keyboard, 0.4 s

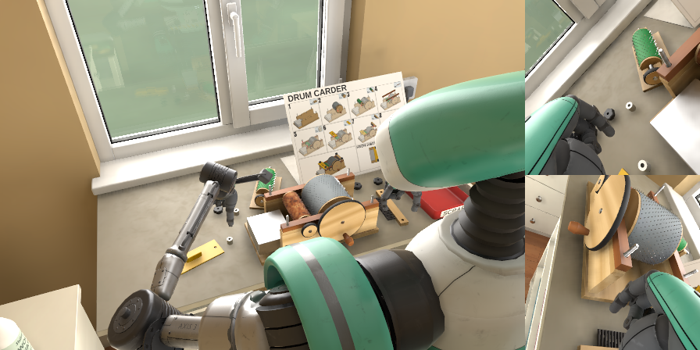R 331 740 833, 2 100 0, -99 2 14, 42, tips 15 4 125, 15 78 126, 6 43 75, -10 40 66, -22 39 60. L -121 694 782, -2 100 -1, 13 -1 -99, 32, tips 15 -15 125, 15 -80 126, 6 -44 74, -10 -40 66, -21 -39 60. Base. Camera 1655, -3 59 80, 100 5 0

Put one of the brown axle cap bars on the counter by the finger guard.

R> a14 r21 s4 e15 x19 thumb 0 13 0 index 0 -6 0 L> d23 r38 s9 q4 x8 index 0 4 0
